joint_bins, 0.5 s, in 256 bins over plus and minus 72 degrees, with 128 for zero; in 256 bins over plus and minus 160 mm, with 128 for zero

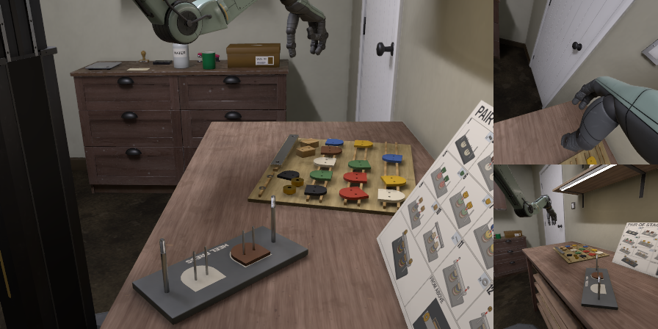R joints -54 33 84 -2 -80 3, 486 571 258, 0 0 -100, 64 77 0, 71, tips 19 11 149, 31 101 150, 8 101 150, -14 49 79. Torso joints 791. Base. Camera 737 -925 452, -27 90 -35, 96 28 -2

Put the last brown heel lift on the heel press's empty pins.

128 128 127 128 129 128 158 128 128 128 128 128 128 128 128 128 128 128 128 92 128 128 128
